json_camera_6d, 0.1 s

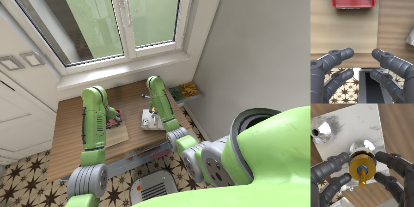R -1 43 818, 0 59 81, 25 -78 57, 37, tips 19 -26 147, 18 27 147, -18 27 147, -18 -26 147. L -254 119 678, 0 59 80, 95 -26 19, 26, tips 18 21 147, 18 -21 147, -18 -21 147, -18 21 147. Base. Camera 807, 0 -59 -81
{"right": {"position": [-0.001, 0.043, 0.818], "rotation": [-0.968, -0.206, 0.146, 0.253, -0.779, 0.574], "gripper": 0.037, "thumb": [0.019, -0.026, 0.147], "index": [0.018, 0.027, 0.147], "middle": [-0.018, 0.027, 0.147], "ring": [-0.018, -0.026, 0.147]}, "left": {"position": [-0.254, 0.119, 0.678], "rotation": [-0.323, -0.761, 0.562, 0.947, -0.260, 0.191], "gripper": 0.026, "thumb": [0.018, 0.021, 0.147], "index": [0.018, -0.021, 0.147], "middle": [-0.018, -0.021, 0.147], "ring": [-0.018, 0.021, 0.147]}, "base": [0.000, 0.000, 0.000]}

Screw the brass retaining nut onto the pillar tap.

{"right": {"position": [-0.001, 0.043, 0.819], "rotation": [-0.968, -0.206, 0.146, 0.252, -0.778, 0.575], "gripper": 0.034, "thumb": [0.019, -0.025, 0.147], "index": [0.018, 0.026, 0.147], "middle": [-0.018, 0.025, 0.147], "ring": [-0.018, -0.024, 0.147]}, "left": {"position": [-0.254, 0.119, 0.678], "rotation": [-0.323, -0.761, 0.562, 0.947, -0.260, 0.192], "gripper": 0.026, "thumb": [0.018, 0.021, 0.147], "index": [0.018, -0.021, 0.147], "middle": [-0.018, -0.021, 0.147], "ring": [-0.018, 0.020, 0.147]}, "base": [0.000, 0.000, 0.000]}
